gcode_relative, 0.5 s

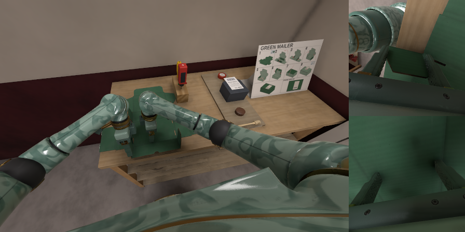R 460 18 18, 0 14 -99, -100 1 0, 100. L 378 114 47, -38 2 -93, 93 0 -38, 67. Base. Head -15 53. Camera 116 -19 571, 58 -16 -80, -26 -97 0

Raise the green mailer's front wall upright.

T1 G91 G1 X0.3 Y0.2 Z-0.9 A0.0 B0.0 C0.0 S100.3
T2 G91 G1 X34.3 Y-0.7 Z29.3 A-0.4 B-18.0 C-0.2 S78.2
